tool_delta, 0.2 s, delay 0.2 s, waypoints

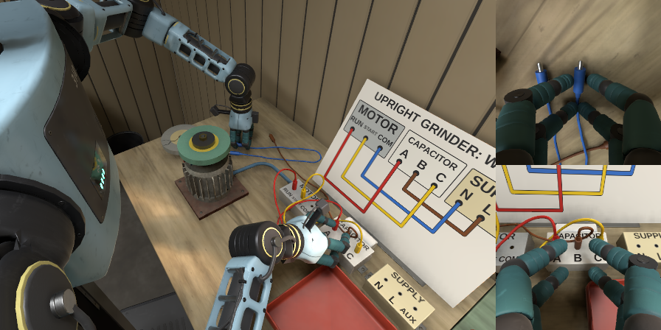R 164 558 334, 71 58 40, 52 -6 -85, 22, tips 19 -19 131, 19 19 131, -19 20 131, -19 -20 131. L -28 638 714, -1 100 0, 22 0 97, 13, tips 19 17 131, 19 -12 130, -19 -7 131, -19 7 130. Base. Camera 1453, -1 72 70, 100 2 0

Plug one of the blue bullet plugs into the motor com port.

R500499500500500500501t500500500i500500500m500500500r500500500 L501502503500500500516t500512501i500498502m500503499r500499500 B500500500
